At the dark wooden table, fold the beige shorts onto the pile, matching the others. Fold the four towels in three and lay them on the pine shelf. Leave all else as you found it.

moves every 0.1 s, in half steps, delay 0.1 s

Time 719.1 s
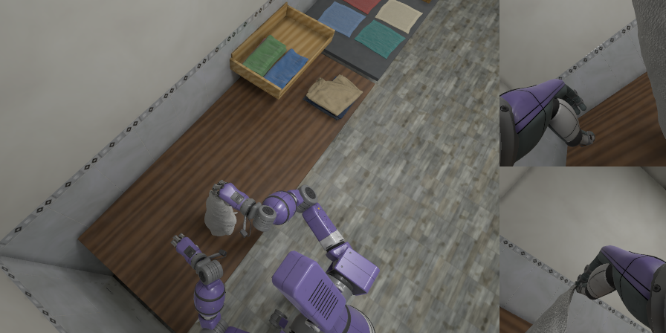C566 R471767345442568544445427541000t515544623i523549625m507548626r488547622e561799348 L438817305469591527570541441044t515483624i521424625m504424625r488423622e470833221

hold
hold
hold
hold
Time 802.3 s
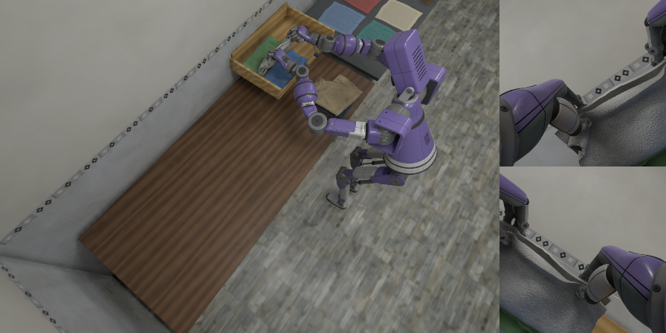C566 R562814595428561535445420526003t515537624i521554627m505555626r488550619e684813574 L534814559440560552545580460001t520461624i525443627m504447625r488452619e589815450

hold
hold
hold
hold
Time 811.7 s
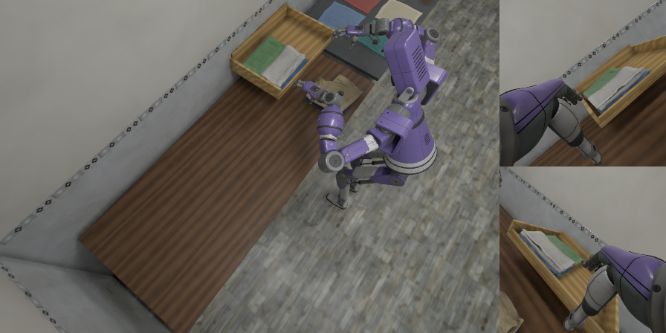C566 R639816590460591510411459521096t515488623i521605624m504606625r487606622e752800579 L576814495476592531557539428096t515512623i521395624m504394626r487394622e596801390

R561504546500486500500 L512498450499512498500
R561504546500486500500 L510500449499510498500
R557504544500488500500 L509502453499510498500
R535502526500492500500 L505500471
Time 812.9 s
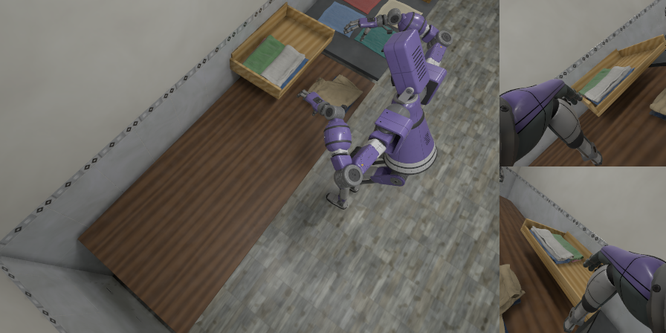C566 R657817603459591504409459509096t515488623i521606624m504606625r487606622e765798573 L580814480480593532550538422096t515512623i521395624m504394626r487393622e611797373

hold
hold
hold
hold
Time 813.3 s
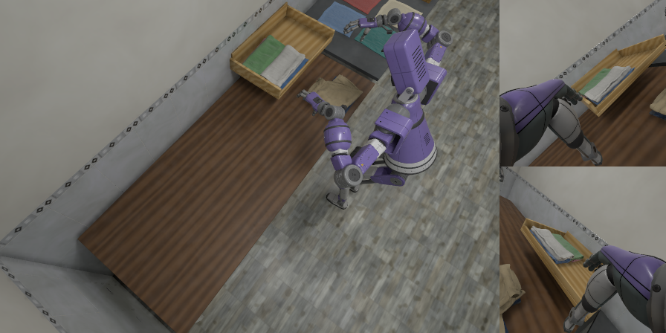C566 R657817604459591504409459509096t515488623i521606624m504606625r487606622e765798573 L580814480480593532550538422096t515512623i521395624m504394626r487393622e611797373

hold
hold
hold
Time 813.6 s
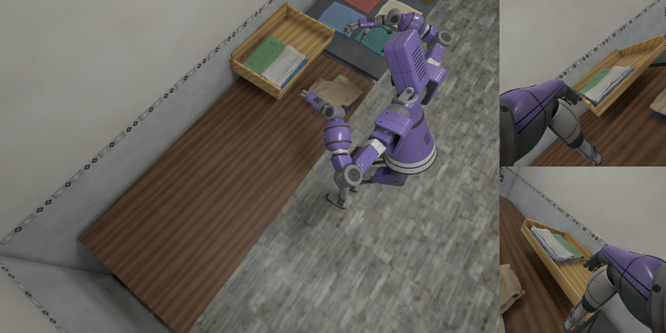C566 R657817604459591504409459509096t515488623i521606624m504606625r487606622e765798573 L580814480480593532550538422096t515512623i521395624m504394626r487393622e611797373

hold
hold
hold
hold
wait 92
done
